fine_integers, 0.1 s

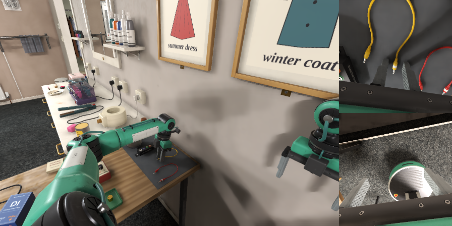R 570 98 267, 0 0 -100, 0 -100 0, 110. L 500 654 14, -17 3 -99, -19 -98 0, 28. Camera 111 75 632, 55 70 -45, 79 -62 0
56965,9806,26687,31396,-4,-33,11000,49999,65437,1400,-30994,2898,2676,2848

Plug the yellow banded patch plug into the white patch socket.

56974,9820,26685,31406,-3,-16,11000,49902,65438,1435,-30993,2897,2677,48
